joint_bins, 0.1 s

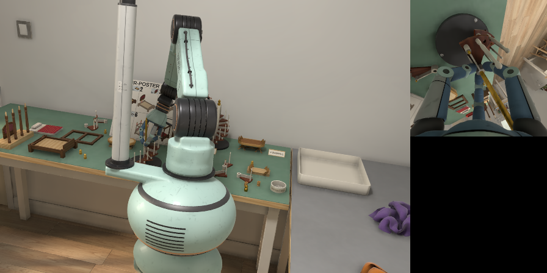R joints -27 44 100 30 48 -142, 351 302 102, -38 27 -88, -73 51 47, 13, tips 0 -13 145, 15 9 147, -11 7 146. Torso joints 302. Base. Camera -1071 -282 795, 90 21 -39, 26 -96 8

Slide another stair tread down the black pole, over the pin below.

128 128 128 128 128 128 0 128 128 128 128 128 128 128 128 128 128 128 128 128
